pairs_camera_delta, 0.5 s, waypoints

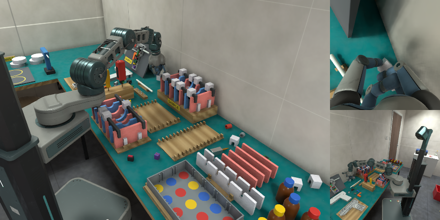R -37 -227 1587, 12 73 68, 84 29 -46, 28, tips 0 -23 157, -14 0 131, 0 24 157, 23 0 97. Base. Camera 699, 1 -85 -53

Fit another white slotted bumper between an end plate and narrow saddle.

position x=-44 y=+25 z=-179 rotation rx=-0.4 ry=+7.4 rz=+4.8 grip=-2 thumb thumb_x=+0 thumb_y=+1 thumb_z=+0 index index_x=-2 index_y=+0 index_z=-2 middle middle_x=+0 middle_y=-1 middle_z=+0 ring ring_x=+1 ring_y=+0 ring_z=+1 | base forward=+0 left=+0 turn_left=+0.0
